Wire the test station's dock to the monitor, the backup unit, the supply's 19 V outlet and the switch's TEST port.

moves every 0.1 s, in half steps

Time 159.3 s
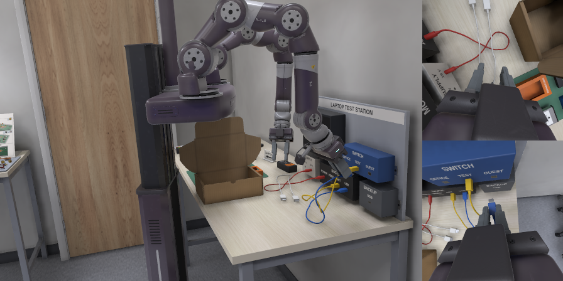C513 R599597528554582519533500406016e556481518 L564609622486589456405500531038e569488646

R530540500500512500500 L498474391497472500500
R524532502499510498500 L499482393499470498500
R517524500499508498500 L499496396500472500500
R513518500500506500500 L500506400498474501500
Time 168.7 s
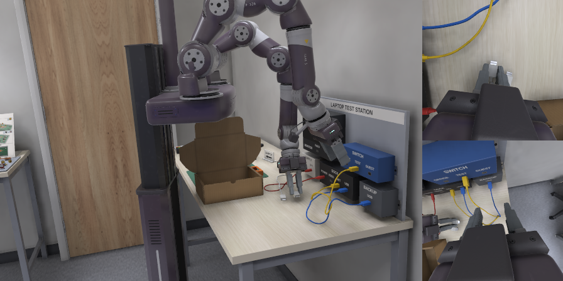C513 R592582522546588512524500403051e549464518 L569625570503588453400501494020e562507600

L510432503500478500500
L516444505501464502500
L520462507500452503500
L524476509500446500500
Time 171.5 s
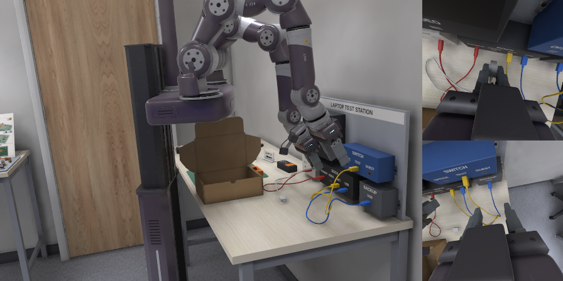C513 R591582522546588512524500403051e549464518 L592606580546588511526499403020e553488583

L504514502
L507530502
L510542503
L511546502
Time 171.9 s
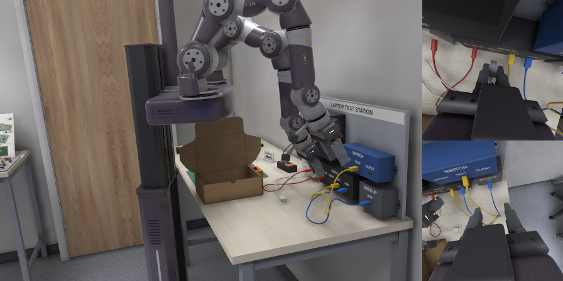C513 R591582522546588512524500403051e549464518 L594614581546588511526499403020e555494583

L512542503
L514534505
L515520504
L516510505
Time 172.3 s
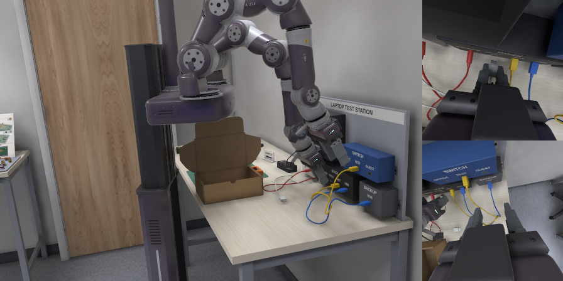C513 R591582522546588512524500403051e549464518 L597620581546588511526499403020e557502584

L514504505
L511500504
L510498503
L511498504
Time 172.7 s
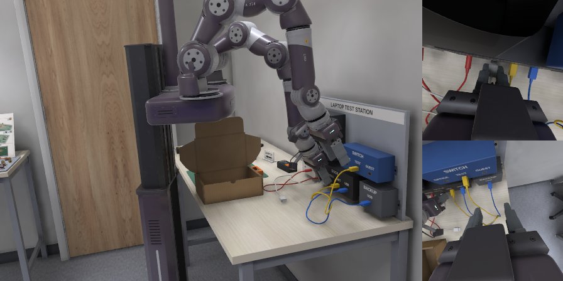C513 R591582522546588512524500403051e549464518 L600621582546588511526499403020e559503585

L511498504
L515496506499500498500
L516496505
hold
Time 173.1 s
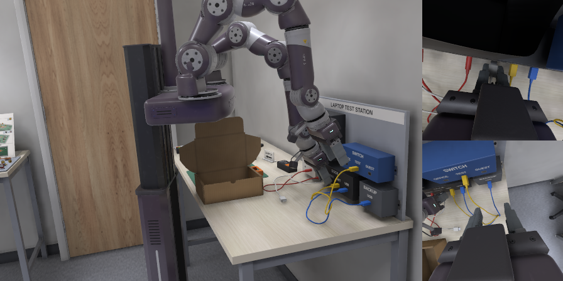C513 R591582522546588512524500403051e549464518 L600621582544589510525499403020e560503586

hold
L510496503
L503496500
L496496501
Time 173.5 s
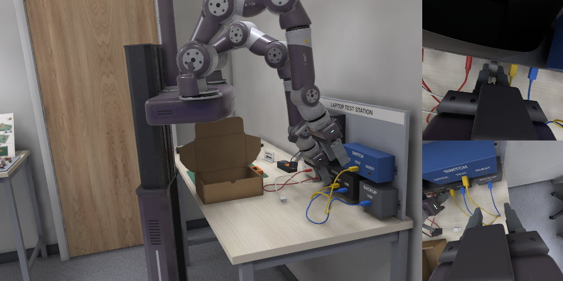C513 R591582522546588512525500403051e549464518 L600621582545589510526498403020e559502586

L490496500
L488498501
L492500503
L498498504
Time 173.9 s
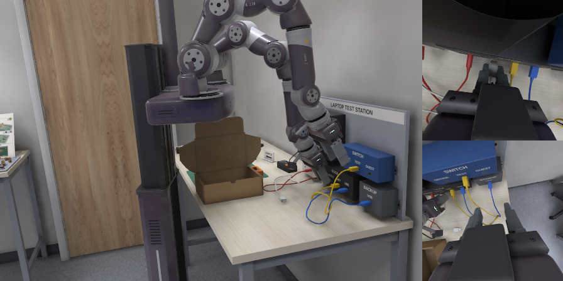C513 R592582522546588512524500403051e549464518 L599621582546588511526498403020e558502585

L504498505
L508498504
L511500504
L511498504
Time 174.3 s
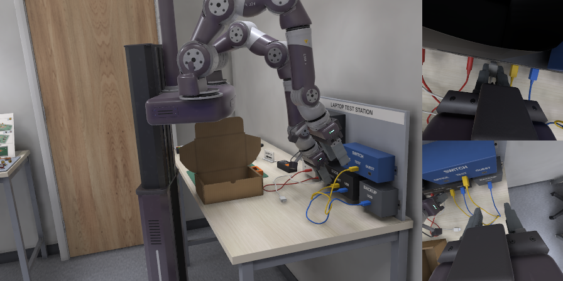C513 R591582522546588512524500403051e549464518 L601621583546588511526498403020e559502586

L514498505
L512498503
L512498503
hold
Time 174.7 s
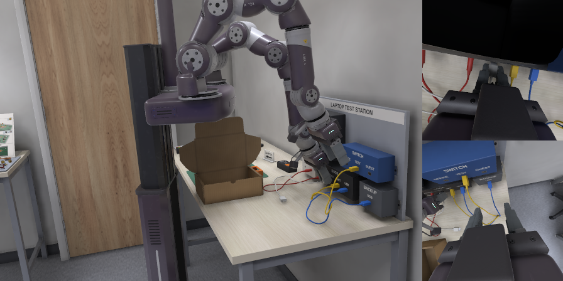C513 R591582522546588512524500403051e549464518 L601621583545589510526498403020e560502586

hold
L515500504503500490500
L518500504502500486500
L518500504500500493500
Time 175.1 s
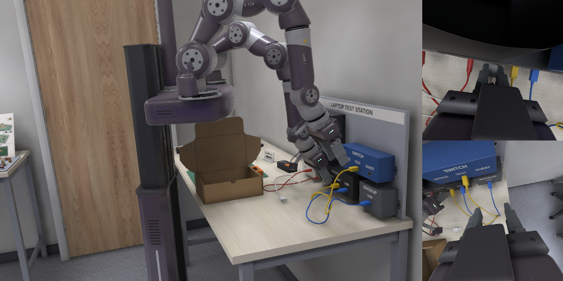C513 R591582522546588512524500403051e549464518 L601621583548587511525498403020e559504586

L521498504498500504500
L521496504497500510500
L524496505498498507500
L524498505501498494500
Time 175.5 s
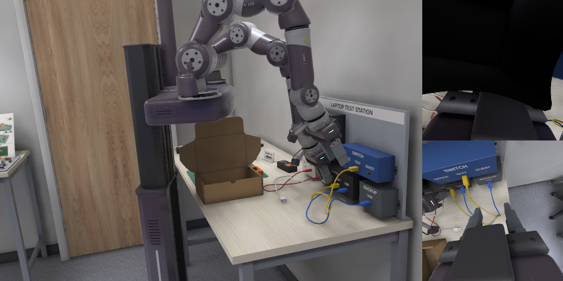C513 R591582522546588512524500403051e549464518 L601621583540591509525499403020e562501588

L524500505502500483500
L525500504504500485500
hold
hold
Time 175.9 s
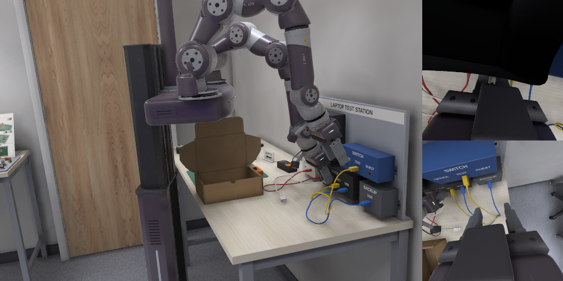C513 R591582522546588512524500403051e549464518 L602621584545589511525499403020e561503587

hold
L521498504
L524498505
L518498504
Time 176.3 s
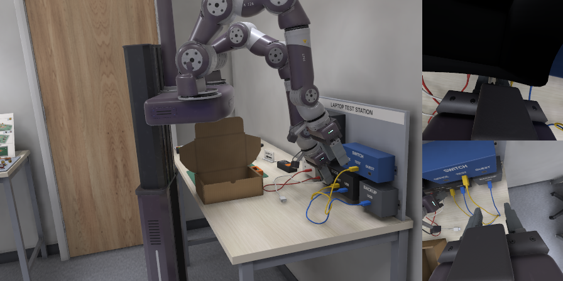C513 R591582522546588512524500403051e549464518 L602621584545589511525499403020e561503587

L511498502499500496500
L504498499
L499498498499500498500
L496498498
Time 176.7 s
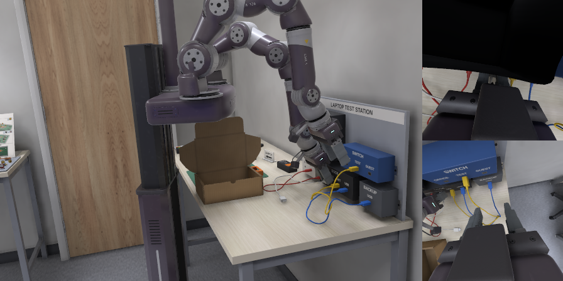C513 R592582522546588512525500403051e549464518 L602621583546588510526498403020e560503587

hold
hold
L499498498
L500498500500500500513
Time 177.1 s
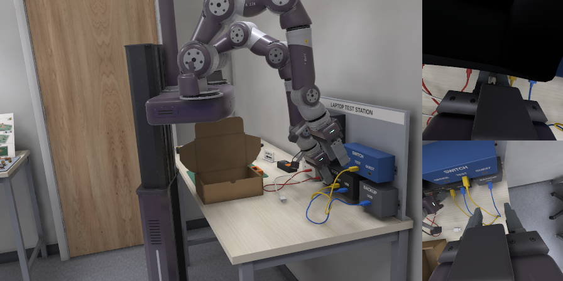C513 R591582522546588512524500403051e549464518 L602621583546588511526498403020e560503587

hold
hold
hold
L497494500
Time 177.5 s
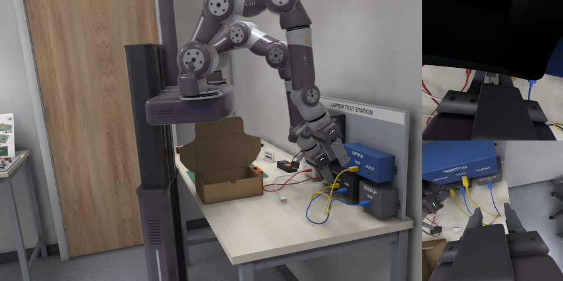C513 R591582522546588512524500403051e549464518 L602621583546588511526498403033e560503586

L492480499
L480464497500502500500
L469448496500508500500
L461442495500516500500
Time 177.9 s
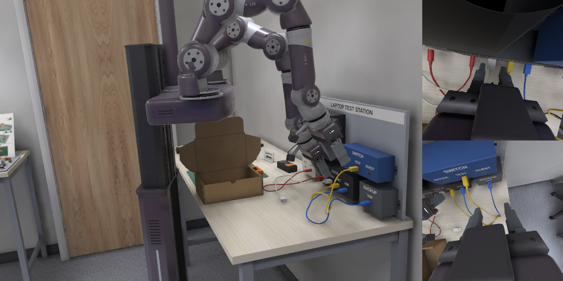C513 R591582522546588512524500403051e549464518 L598612582546588508522498402033e558495586

L457452493500530500500
L456468491500544500503
L458486491501550502500
L461498495501552502500
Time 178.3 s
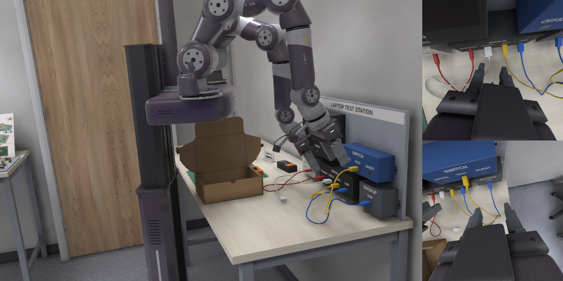C513 R591582522546588512524500403051e549464518 L589607580547588494490499401036e552487589

L464504495498552501500
L464504495498554501500
L462504493498554501500
L462504493500552500500
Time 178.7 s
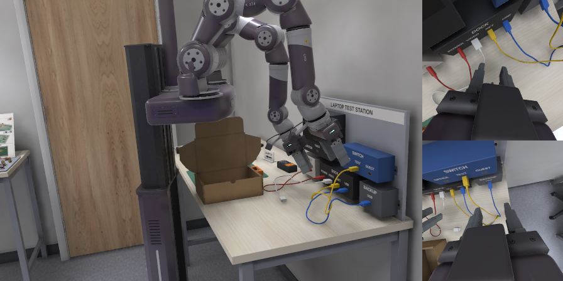C513 R591582522546588512524500403051e549464518 L582608578541588477452499412036e552488594

L462504493500552500500
L462504493498552501503
L461504495498554501500
L459504496498554501500
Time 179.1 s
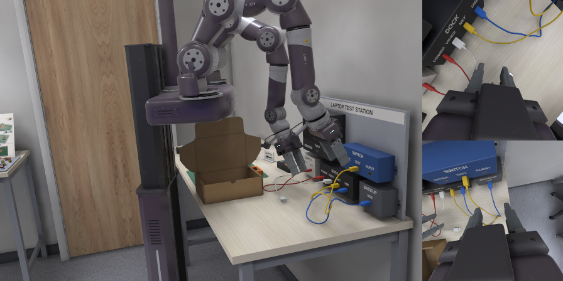C513 R591582522546588512524500403051e549464518 L575609577531588465425500433039e554489599

L459504496498554501500
L461502495500552500500
L462502496499550498500
L465502496498546501500
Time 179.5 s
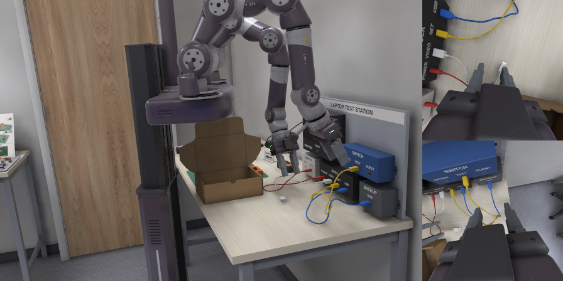C513 R591582522546588512524500403051e549464518 L566610576514588455404500471039e556489602

L467504500498542501500
L473502500500536500500
L474502499500530500500
L479500498500526500500
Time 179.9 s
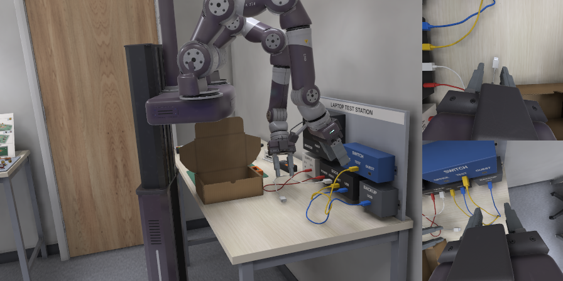C513 R591582522546588512524500403051e549464518 L560611575502588453400500496039e558490603

L482500499500522500500
L486500501498516501500
hold
L498498501500502500500
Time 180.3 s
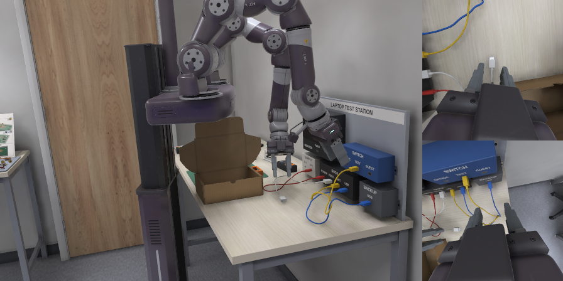C513 R591582522546588512524500403051e549464518 L558611575497588453400500505039e559491603

hold
hold
hold
L496514495500492500504
L494532489500484500507
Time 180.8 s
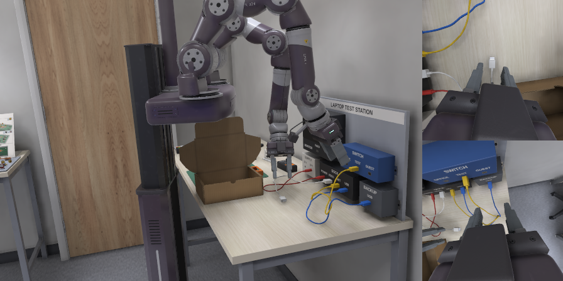C513 R591582522546588512524500403051e549464518 L558613574499588453400500502046e559492602

L495546486499480498500
L497552490499482498500
L498552494502486499500
L496546498502492499500
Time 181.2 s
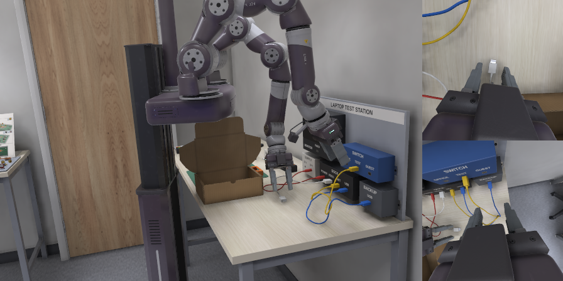C513 R591582522546588512524500403051e549464518 L558623572504588453400500491046e557503599

L497538500
L498530501
Re502500499 L498520501e492522503
L498512501
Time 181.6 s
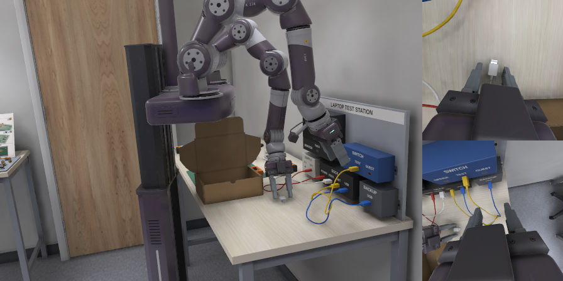C513 R592582522546588512524500403051e549464518 L558630572505588453401500490046e556510599

L498508501
L498508501
hold
hold
